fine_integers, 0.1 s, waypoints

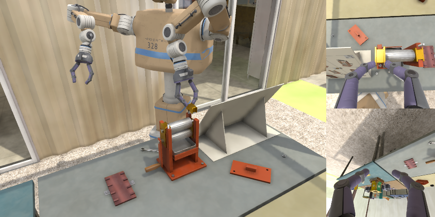R 400 -335 337, 53 7 -84, -24 97 -7, 54, tips 0 -35 146, 0 35 146. L 355 250 303, 25 35 -90, 81 -58 0, 19, tips 0 17 145, 0 -18 146. Base. Camera 1208 592 788, -76 -42 -49, -46 89 -5
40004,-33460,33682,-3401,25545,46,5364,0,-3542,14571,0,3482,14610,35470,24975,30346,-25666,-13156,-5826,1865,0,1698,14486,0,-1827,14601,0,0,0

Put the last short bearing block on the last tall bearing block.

40012,-33382,33705,-3472,25537,-58,5424,0,-3520,14567,0,3581,14614,35521,25176,28774,-25444,-13194,-6228,402,0,-1292,12754,0,2615,11629,-8,6,6
